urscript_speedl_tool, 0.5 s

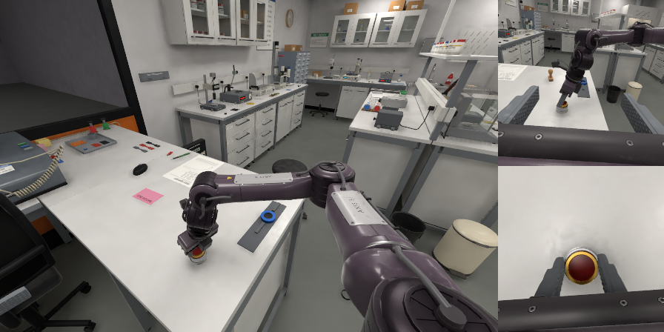R -170 557 421, -25 94 24, 69 -1 73, 43. L -305 327 124, 59 7 81, 81 -2 -59, 110. Base. Camera 605, 0 51 86, 100 0 0

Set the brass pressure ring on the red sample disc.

speedl(in_tool([-0.001, 0.001, 0.005, 0.01, 0.19, 0.00]), a=5) # right
rq_move(166) # right
speedl(in_tool([0.000, 0.001, 0.000, 0.00, 0.00, 0.00]), a=5) # left
rq_move(0) # left
set_base([0.000, 0.000, 0.000])
